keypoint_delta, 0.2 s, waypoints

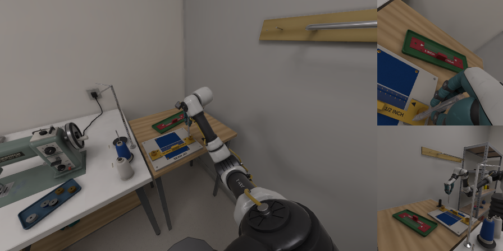R 0 402 589, 0 100 0, -41 0 91, 2, tips 14 39 124, 23 56 126, 6 55 125, -10 43 56, -22 42 51. Base. Head -38 35. Camera 566, 0 58 82, 100 0 0

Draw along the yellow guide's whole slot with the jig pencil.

R443504477500500505502500496t502515495i498491497m500493496r500500500l500500500 B500500500
